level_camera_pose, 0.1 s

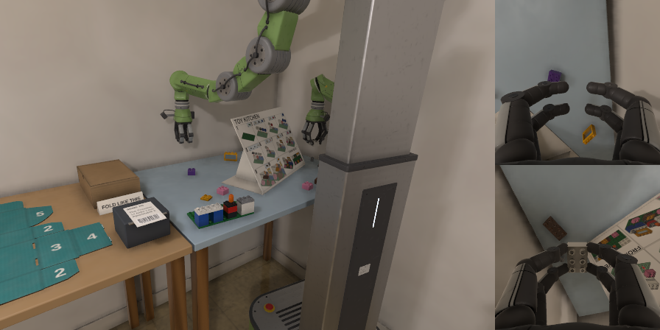R 320 341 1319, 0 100 -1, -93 0 -38, 25, tips 19 -20 146, 18 21 146, -18 20 146, -18 -21 146. L -264 344 1226, 1 100 -1, -42 1 91, 23, tips 19 19 130, 18 -20 130, -18 -19 131, -18 19 131. Base. Camera 467, 1 34 94, 100 -3 0
R580585580500600499407500462025t500500500i500500500m500500500r500500500 L434586556501600499458501591023t500500500i500500500m500500500r500500500 B500500500

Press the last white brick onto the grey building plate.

R581585580500600499407500462010t500528486i500460478m500462479r500539478 L434586557501600499458501591023r500500499 B491520487
